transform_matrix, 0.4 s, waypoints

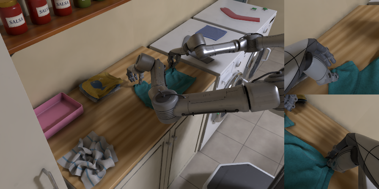R 717 -91 41, 4 11 -99, 99 12 5, 0, tips 19 50 132, 27 60 137, 6 55 135, -11 51 132. L 787 158 47, -1 -10 -99, -98 19 -1, 27, tips 15 -29 135, 25 -72 135, 7 -73 135, -11 -73 131. Base. Camera 54 969 915, 49 -56 -67, -76 -65 0
right matrix: -0.122 0.992 0.042 0.717 0.987 0.117 0.110 -0.091 0.104 0.054 -0.993 0.041; gripper: 0.000; thumb: 0.019 0.050 0.132; index: 0.027 0.060 0.137; middle: 0.006 0.055 0.135; ring: -0.011 0.051 0.132
left matrix: -0.192 -0.981 -0.014 0.787 -0.976 0.193 -0.105 0.158 0.106 -0.006 -0.994 0.047; gripper: 0.027; thumb: 0.015 -0.029 0.135; index: 0.025 -0.072 0.135; middle: 0.007 -0.073 0.135; ring: -0.011 -0.073 0.131
base: 0.000 0.000 0.000

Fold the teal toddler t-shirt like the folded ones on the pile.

right matrix: -0.122 0.992 0.042 0.717 0.987 0.117 0.110 -0.091 0.104 0.055 -0.993 0.041; thumb: 0.023 0.082 0.114; index: 0.020 0.034 0.125; middle: 0.006 0.045 0.130
left matrix: -0.180 -0.983 -0.024 0.787 -0.978 0.182 -0.102 0.158 0.104 0.005 -0.995 0.035; gripper: 0.043; thumb: 0.014 -0.021 0.135; index: 0.025 -0.080 0.135; middle: 0.007 -0.081 0.135; ring: -0.011 -0.081 0.131
